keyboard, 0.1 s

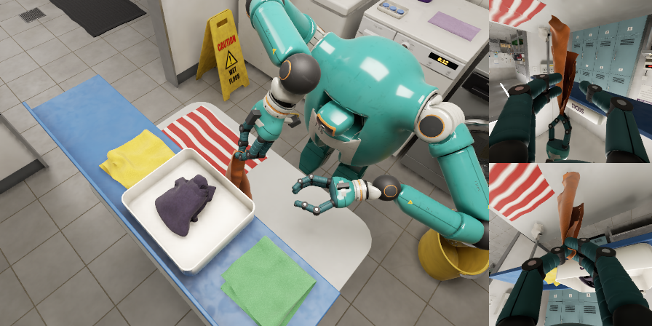R 11 580 413, -41 91 -8, 33 6 -94, 0, tips 0 -5 145, 12 0 144, -12 3 148. L 171 765 396, -98 19 -2, 2 1 -100, 26, tips 0 22 146, 12 -21 147, -12 -21 146. Base. Camera 1809, 2 83 55, 100 -2 0

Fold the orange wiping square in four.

-
